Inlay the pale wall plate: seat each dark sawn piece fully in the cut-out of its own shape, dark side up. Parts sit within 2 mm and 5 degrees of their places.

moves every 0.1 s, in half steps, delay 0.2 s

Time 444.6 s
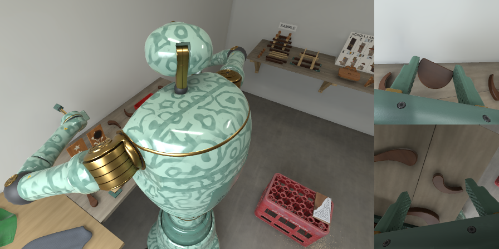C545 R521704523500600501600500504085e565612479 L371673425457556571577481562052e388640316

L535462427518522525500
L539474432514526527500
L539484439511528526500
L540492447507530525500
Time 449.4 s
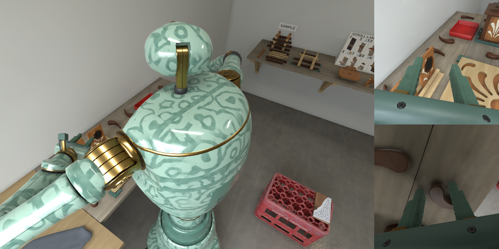C545 R522717523499600501600501507037e561618479 L399666390506530595596524487042e398623270

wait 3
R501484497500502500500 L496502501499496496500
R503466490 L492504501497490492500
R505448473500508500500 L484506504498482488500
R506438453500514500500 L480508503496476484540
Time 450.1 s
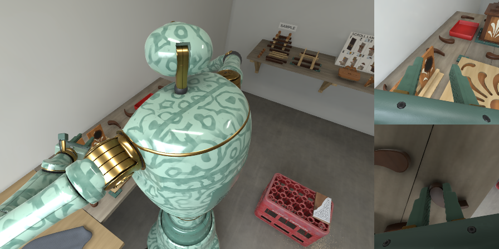C545 R522715523499600501600501507020e561618479 L399666390505531595597523487042e398623270

R507436431498522501500 L474508505493472481540
R505440415497528499500 L470508505492470479540
R501450404497534499500 L470508505492468479510
R495458400498536501500 L468508505493466481500
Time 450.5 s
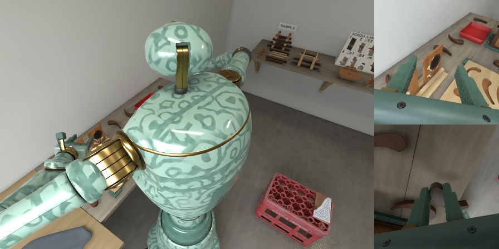C545 R523703514499600502600501497020e573611476 L395667391494534594599512502075e396621272

R491468399498538501500 L469504507493466481500
R486474403497538499500 L467502508494466479500
R481482407497540499500 L466502506494466479500
R476486411498540501500 L464504507492466479500
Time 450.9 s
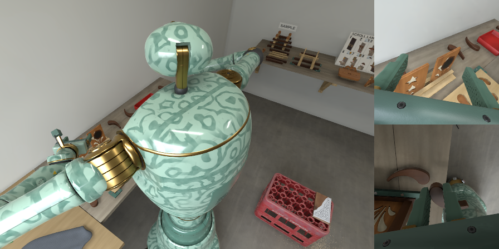C545 R522694494500600502596501472020e584609470 L388669393477541589597498526085e393622276

R472490412498538501500 L465502509492468479500
R470494417498538501500e473494519 L466500510492468479500
R465498421497538499500e458494526 L466500510492468477500
R461498427498538501500 L466502510490468478500
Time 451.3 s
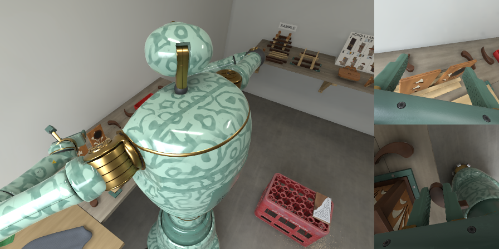C545 R517690475500600501584500446020e584609470 L380670395464550579586485548085e391624281

R457502428498540501500 L466504512490470478500e481496547
R453504434498540501500 L469504514489470476500e481494547
R449506438498538501500 L469506514489472474500
R445506441500538500500 L471510515487472475500
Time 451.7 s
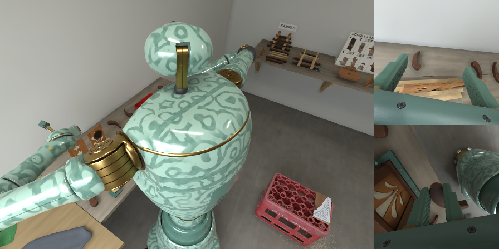C545 R509690459501600501566500425020e573609476 L373670397457561566570476567085e387624290

R440508445500540500500 L476512515486474473500
R438510448498540501500 L478514515486476473500
R435512451498540501500 L480518516484476474500
R430512455498538501500 L485522516483476472500
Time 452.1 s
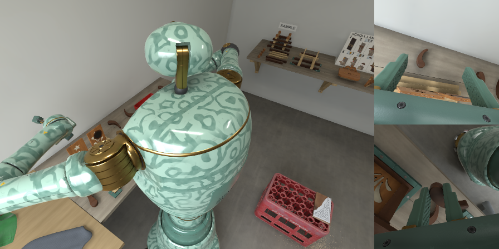C545 R498692447502600500543499410020e553610482 L367672401458575551550472582085e384624300

R424514462499538503500 L488528515481478473500
R421516465501538502500 L490532514481478473500
R418516468500540500500 L497538514481478473500
R414516474500538500500 L498542513482478475500
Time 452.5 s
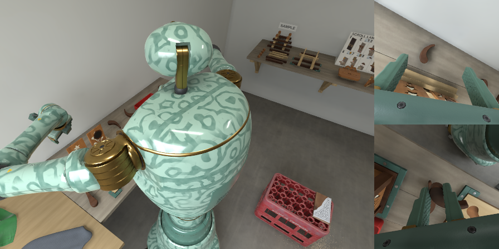C545 R483695437503600499516498401020e532612482 L363677404466588534530475592085e382623312

R407518479499538503500 L500552513480478475500
R402520483499538503500 L503558509479478478500
R398524490501538502500 L506564504480478482500
R399526497501536502500 L506562500482480485500
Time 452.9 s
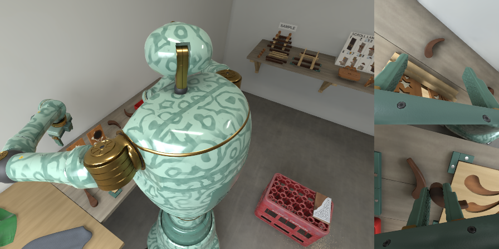C545 R465699432503600498488499401020e513615477 L362687407480597517510485598085e383625326

R406526500501532502500 L506552498488484490500
R423526505501526502500 L506538498492490495500
R447524507501516502500 L503520497
R469522507501508502500 L501506497498498501500
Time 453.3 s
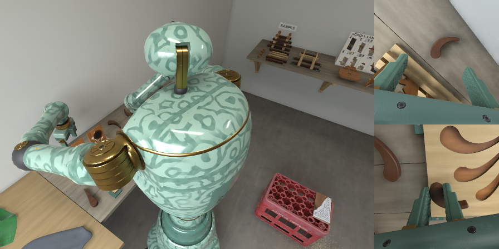C545 R444705430503600498462499407020e497620468 L363700408491600502495497600085e387630338

R487514505501504502500 L500500500
hold
hold
hold
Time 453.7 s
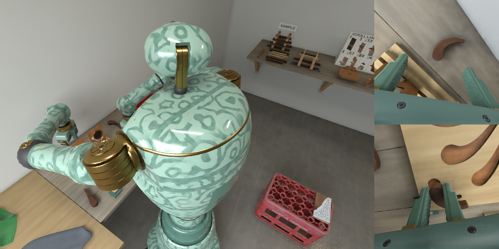C545 R436709431503600497455499411020e492624463 L363702407491600500492500600085e388631340

hold
hold
L501498497
hold
hold
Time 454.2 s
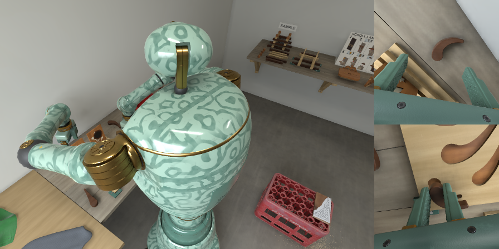C545 R436709431502600498455499411020e492624463 L363702408491600500492499600085e388631340

hold
R505504502 L499514503500500500460
R508510504 L499532503500498500460
R507514502 L499546503500498500460
R502514499 L496550501500498500489
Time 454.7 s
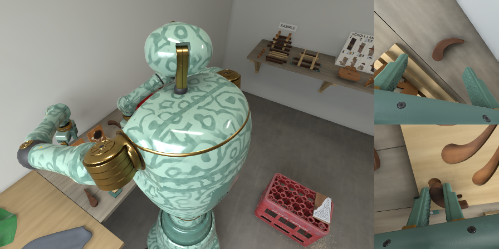C545 R436710431502600498455499411020e493624463 L363703408491600500492499600080e389631340

R500514500 L498540501
R498514501500498500500 L500526500
R499514503 L500512500
R500512500
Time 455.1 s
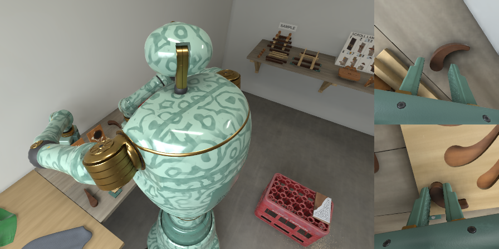C545 R437713431502600498455499411020e493626463 L362713408492600499491500600038e392636344

R501508497
hold
hold
L500500500500500500472
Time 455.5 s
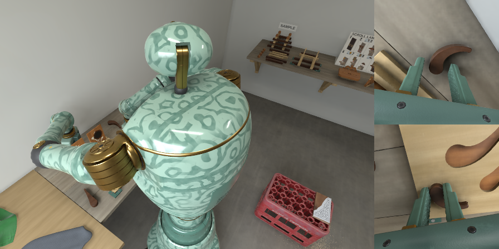C545 R437715432502600498455499411020e493628462 L362715408491600500491500600038e393637344

hold
L502498499
hold
hold
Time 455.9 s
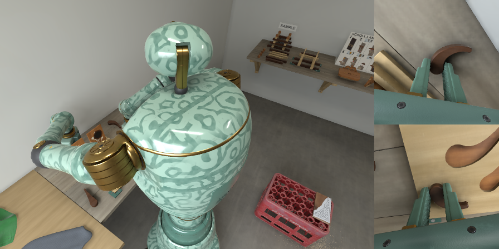C545 R437715432502600498455499411020e493628462 L362715408491600500491500600020e393637344

hold
R502502499500500500510 L497484497
R502500499500500500508 L495466491
L490448474502504499500
R499494498 L488440455502506499500e467464440
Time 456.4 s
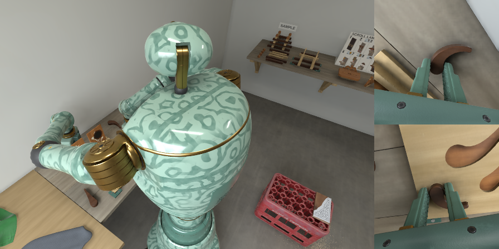C545 R437715432503600498455499411030e493628462 L362714408491600500491500600020e392637343

R499486498 L486440433500510500500
R500478500 L487448413498514501500
R502470506 L498458401499518498500
R500460513499496498500 L511468396499522498500
